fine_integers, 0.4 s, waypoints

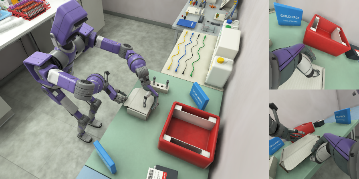R 500 -12 46, 72 43 -54, 56 -82 9, 14, tips 15 32 125, 21 61 125, 4 61 125, -13 61 121. L 687 -46 82, 5 -80 -60, -87 -33 36, 40, tips 15 -19 124, 21 -74 125, 4 -74 125, -12 -78 122. Base. Camera 872 -670 993, -27 59 -76, 91 42 0
49983,-1196,4598,-24548,-8305,-13779,1364,1466,3236,12471,2083,6074,12503,403,6128,12545,-1250,6138,12125,68670,-4632,8188,19882,-11379,6296,3993,1503,-1924,12439,2126,-7400,12549,375,-7434,12523,-1184,-7796,12203,0,0,0

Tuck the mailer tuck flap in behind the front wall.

50667,-1331,4360,-24034,-8280,-15165,1484,1480,3244,12471,2080,6093,12473,378,6433,12624,-1249,6123,12114,68657,-4645,8161,19938,-11304,6344,3989,1461,-1860,12434,2122,-7376,12548,378,-7449,12528,-1248,-7131,12087,2,-18,0
